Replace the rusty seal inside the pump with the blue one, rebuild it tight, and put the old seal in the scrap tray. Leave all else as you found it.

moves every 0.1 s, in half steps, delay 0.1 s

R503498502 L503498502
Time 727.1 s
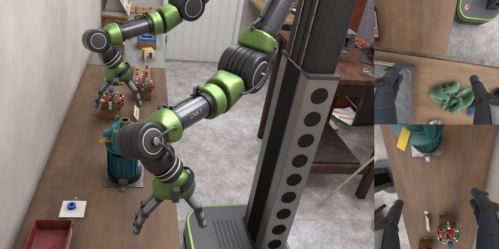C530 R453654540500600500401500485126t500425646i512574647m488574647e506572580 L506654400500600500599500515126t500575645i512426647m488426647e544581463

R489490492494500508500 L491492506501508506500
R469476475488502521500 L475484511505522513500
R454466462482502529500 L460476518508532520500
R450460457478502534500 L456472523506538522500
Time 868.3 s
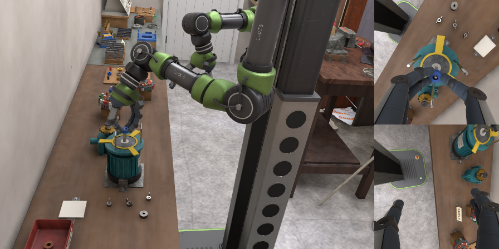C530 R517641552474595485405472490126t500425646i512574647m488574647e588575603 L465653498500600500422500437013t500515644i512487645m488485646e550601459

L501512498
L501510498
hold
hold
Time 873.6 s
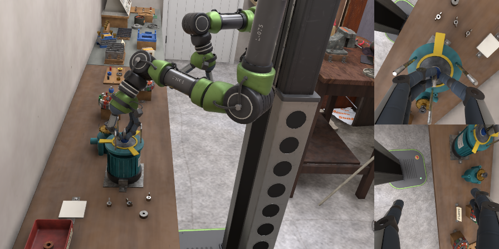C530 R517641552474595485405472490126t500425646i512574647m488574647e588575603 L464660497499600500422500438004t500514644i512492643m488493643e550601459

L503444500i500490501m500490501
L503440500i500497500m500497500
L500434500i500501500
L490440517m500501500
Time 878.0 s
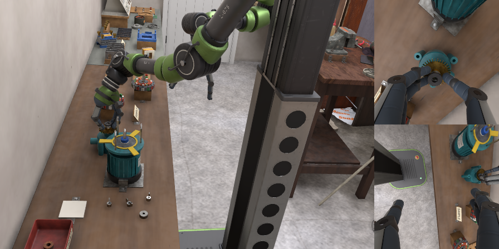C530 R517641552474595485405472490126t500425646i512574647m488574647e588575603 L444675536500600500422500438021t500519646i512481647m488481647e516589491

Lt500494500i500506500m500506500
Lt500497500i500506500m500506500
Lt500497499i500502499m500503499
Lt500494497i500504498m500505498
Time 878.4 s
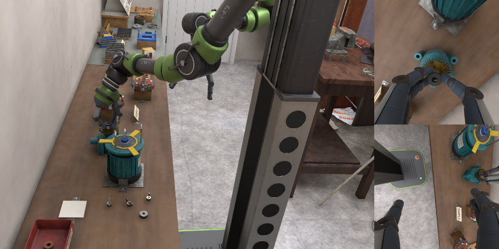C530 R517641552474595485405472490126t500425646i512574647m488574647e588575603 L444675536500600500422500438013t500515646i512486648m488485648e516589491

Lt500490496i500506497m500507497
Lt500490496m500507497
hold
Lt500492497
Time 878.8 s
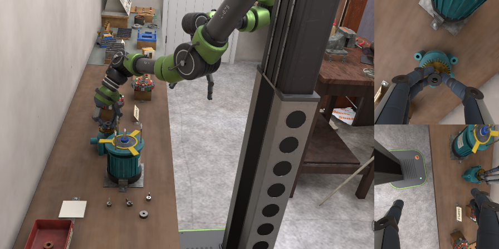C530 R517641552474595485405472490126t500425646i512574647m488574647e588575603 L444675536500600500422500438011t500514645i512487647m488485647e516589491

Lm500508497
hold
hold
L501486498
L501468498
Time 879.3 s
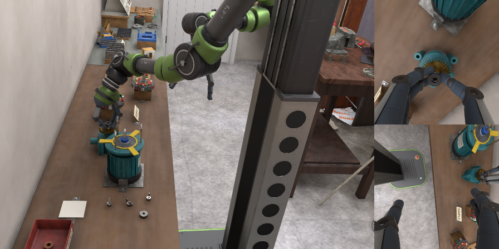C530 R517641552474595485405472490126t500425646i512574647m488574647e588575603 L444675536500600500422500438011t500514645i512487647m488485647e516589491

L501436498
L501408498
L503390495
L508386489
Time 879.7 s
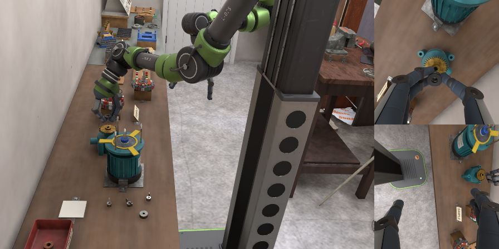C530 R517641552474595485405472490126t500425646i512574647m488574647e588575603 L444665536500600500422500438011t500514645i512487647m488485647e519591489

L516394470
L527410448
L542438424
L551464408
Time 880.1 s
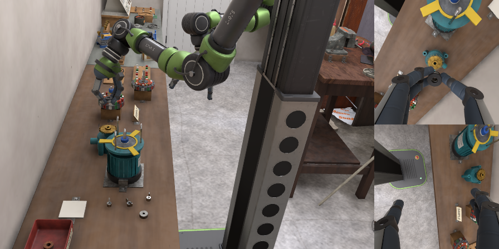C530 R517641552474595485405472490126t500425646i512574647m488574647e588575603 L446646532500600500422500438011t500514645i512487647m488486647e523594484

L556486397
L557496396
L557500396
L555502399
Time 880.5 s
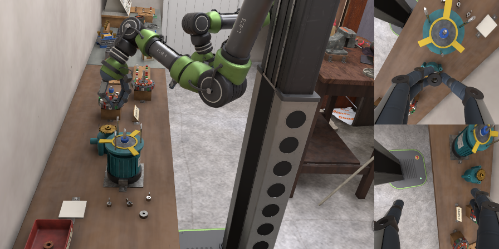C530 R517641552474595485405472490126t500425646i512574647m488574647e588575603 L455642515500600500422500438011t500514645i512487647m488486647e535599471

L546516415
L535530437
L520538465
L508536486
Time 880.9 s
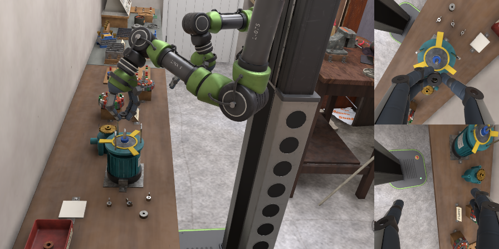C530 R517641552474595485405472490126t500425646i512574647m488574647e588575603 L464644499500600500421500438011t500514645i512487647m488486647e547601461

L502524497
hold
hold
hold
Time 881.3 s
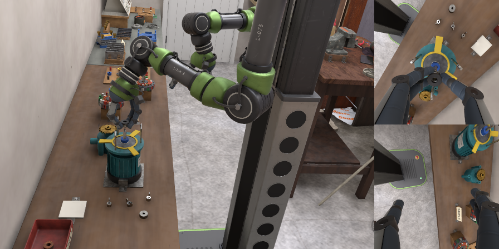C530 R517641552474595485405472490126t500425646i512574647m488574647e588575603 L465649497500600500422500438011t500514645i512487647m488486647e549601459

hold
hold
L500500500
L499500502
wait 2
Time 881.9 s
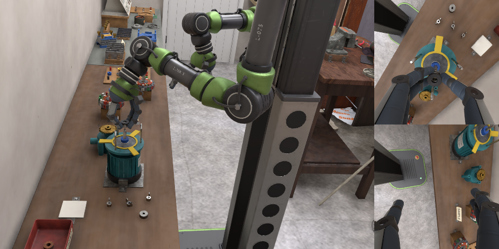C530 R517641552474595485405472490126t500425646i512574647m488574647e588575603 L465649498500600500422500438011t500514645i512487647m488486647e549601460

hold
L501508498
L501518498
L501524498
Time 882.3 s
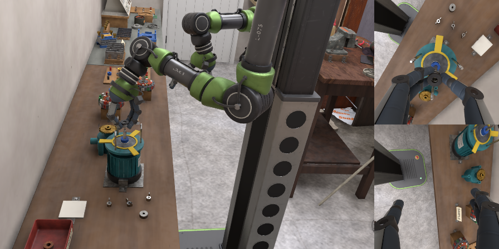C530 R517641552474595485405472490126t500425646i512574647m488574647e588575603 L465650498500600500422500438011t500514645i512487647m488486647e549601460

L501524498
L501524498
L501524498
L501522498
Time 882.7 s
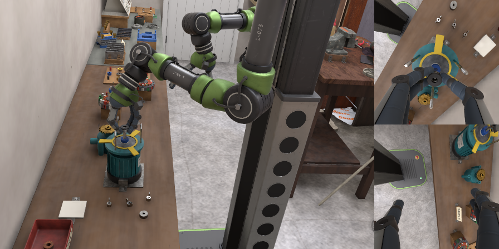C530 R517641552474595485405472490126t500425646i512574647m488574647e588575603 L465654498500600500422500438011t500514645i512487647m488486647e549601459

L501520498
L501518498
L501518498
hold
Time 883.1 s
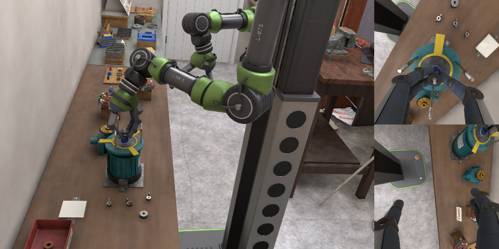C530 R517641552474595485405472490126t500425646i512574647m488574647e588575603 L465658497500600500422500438011t500514645i512487647m488486647e550601459

hold
hold
L500502500t500494498i500504499m500506498
Lt500498499i500502499m500502499
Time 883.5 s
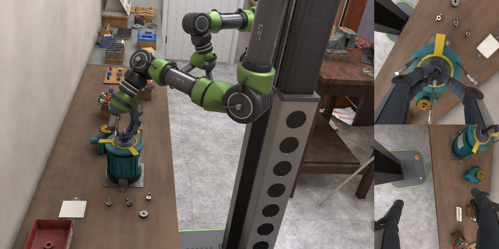C530 R517641552474595485405472490126t500425646i512574647m488574647e588575603 L465659497500600500422500438011t500514645i512486647m488485647e550601459

L500504500t500501500i500499500m500499500
Lt500502500i500498500m500498500
L501502498t500503500i500497500m500497500
L501500498t500504500i500495500m500496500
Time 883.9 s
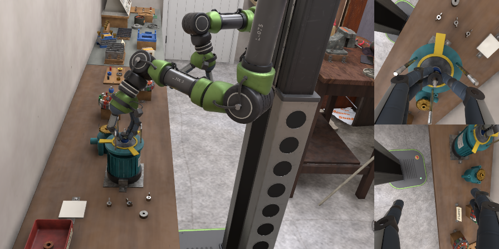C530 R517641552474595485405472490126t500425646i512574647m488574647e588575603 L465660498500600500422500438015t500516646i512485647m488484647e549601459

L501484498t500511500i500487500m500488500
L501466498t500519500i500480500m500482500
L500452500t500524500i500476500m500477500
L501446498t500519500i500481500m500482500
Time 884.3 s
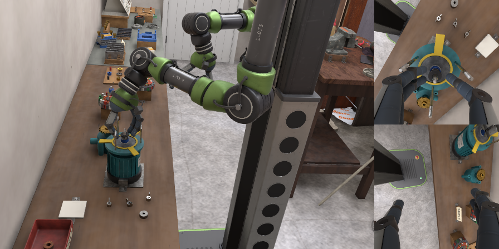C530 R517641552474595485405472490126t500425646i512574647m488574647e588575603 L465656497500600500422500438044t500531646i512470647m488470647e550601459

L500440500m500489499
L499438504
L485446531i500499500
L469460561
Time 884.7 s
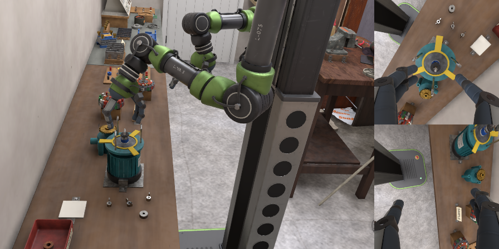C530 R517641552474595485405472490126t500425646i512574647m488574647e588575603 L465646498500600500422500438073t500546646i512455647m488456647e549601460

L453478587
L445492601
L442498606
L443502607
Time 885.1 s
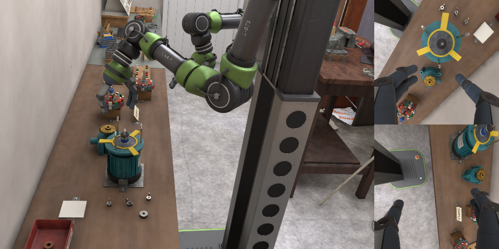C530 R517641552474595485405472490126t500425646i512574647m488574647e588575603 L457642511500600500422500438074t500546646i512455647m488455647e538600469

L446514604
L451532596
L463564569502498501500
L478592541
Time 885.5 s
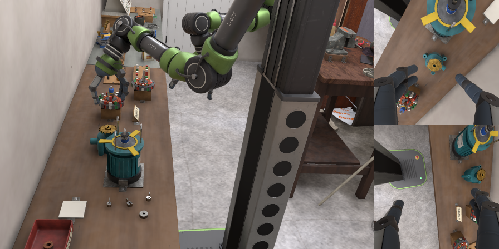C530 R517641552474595485405472490126t500425646i512574647m488574647e588575603 L446646532500600499422500438074t500546646i512455647m488455646e524594483

L493610517
L499612504
L502590497
L502562497
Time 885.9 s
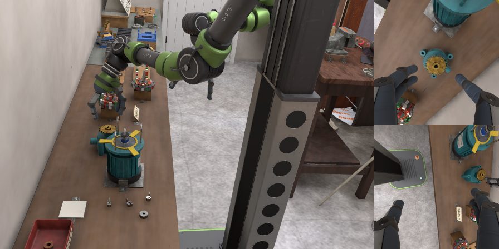C530 R517641552474595485405472490126t500425646i512574647m488574647e588575603 L444663536500600499422500437074t500546646i512455647m488455646e519591489

L501532498
hold
hold
L502498497
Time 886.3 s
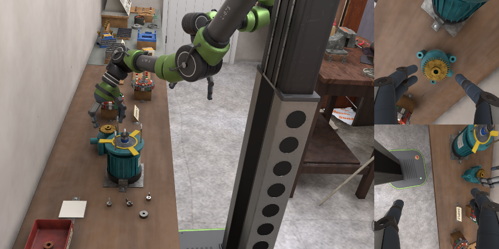C530 R517641552474595485405472490126t500425646i512574647m488574647e588575603 L444671536500600500422500437074t500546646i512455647m488455646e517590490

hold
L502502497
L501520498
L503536500
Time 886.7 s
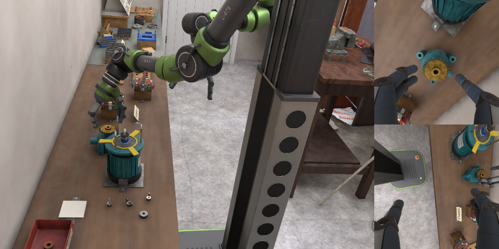C530 R517641552474595485405472490126t500425646i512574647m488574647e588575603 L444672536500600500422500437074t500546646i512455647m488455646e517590490

L503540500
L501530498
L501516498
hold
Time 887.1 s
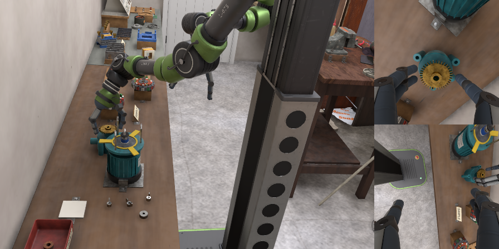C530 R517641552474595485405472490126t500425646i512574647m488574647e588575603 L444678536500600500422500437074t500546646i512455647m488455646e515588492

L501500498
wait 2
Lt500496500i500504500m500504500
Lm500505500
Lt500496500i500504500m500505500
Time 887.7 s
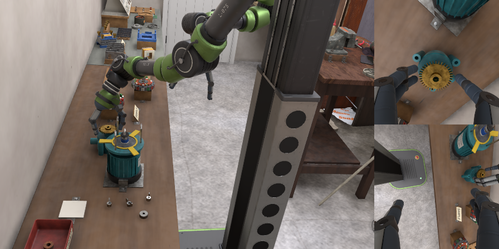C530 R517641552474595485405472490126t500425646i512574647m488574647e588575603 L444679536500600500422500437070t500544646i512457647m488457646e515588493

L500498500t500495500i500505500m500505500
Lt500495500i500505500m500505500
Lt500495500i500505500m500505500
Lt500500499i500505500m500501500
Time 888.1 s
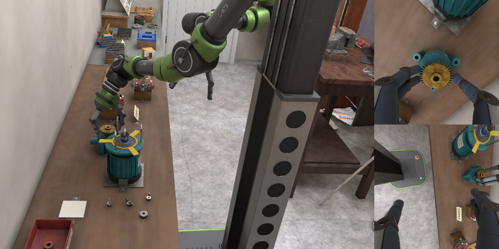C530 R517641552474595485405472490126t500425646i512574647m488574647e588575603 L444679537500600500422500437060t500539646i512462647m488462647e515588493

Lt500494499i500504499m500504500
Lt500487498i500508499m500509499
Lt500481497i500512498m500513498
Lt500483497
Lt500483496i500514497m500515497
hold
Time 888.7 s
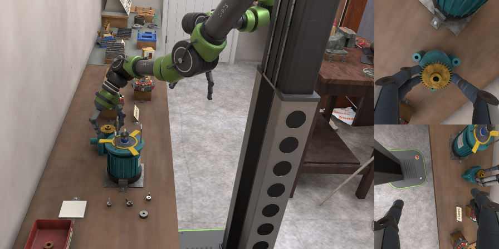C530 R517641552474595485405472490126t500425646i512574647m488574647e588575603 L444679537500600500422500437057t500537645i512463647m488463647e515588493

hold
L502486497
L501466498
L501432498
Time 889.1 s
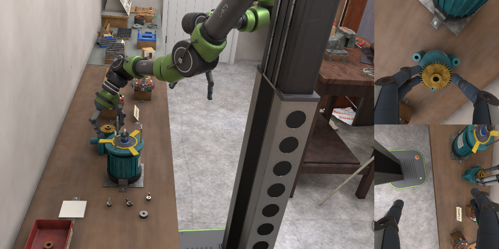C530 R517641552474595485405472490126t500425646i512574647m488574647e588575603 L444678537500600500422500437057t500537645i512463646m488463646e515588493

L501404498
L505386496
L507382490
L515388476
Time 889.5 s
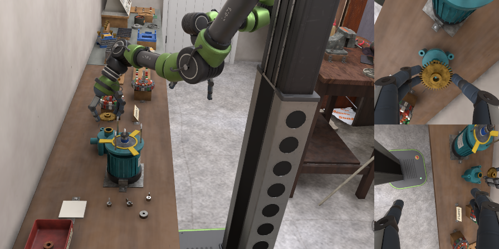C530 R517641552474595485405472490126t500425646i512574647m488574647e588575603 L444663536500600500422500437057t500537645i512463646m488463646e519591489

L524400456
L539424432
L548450412
L556476400
